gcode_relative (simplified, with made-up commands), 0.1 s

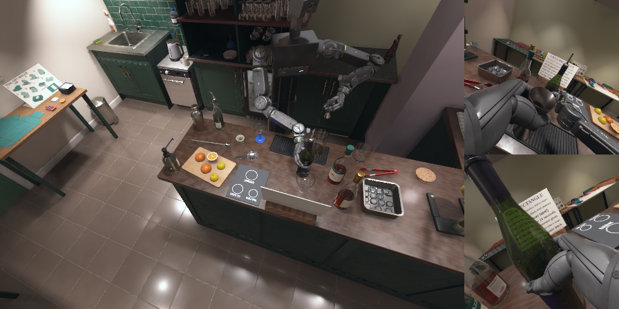R 720 0 130, 78 53 -33, 57 -82 2, 65, tips 13 4 105, 17 82 104, 3 80 106, -11 81 103, -25 80 90. L 457 140 275, 13 -88 -46, -98 -19 8, 5, tips 13 -28 104, 20 -48 105, 5 -44 104, -9 -36 47, -18 -36 43. Base. Camera 1430 -316 1141, -61 -8 -79, 0 99 -10

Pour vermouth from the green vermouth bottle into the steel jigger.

T1 G91 G1 X0.0 Y0.0 Z0.0 A0.0 B0.0 C0.0 S49.6
T2 G91 G1 X0.0 Y0.0 Z0.0 A0.0 B0.0 C0.0 S0.0
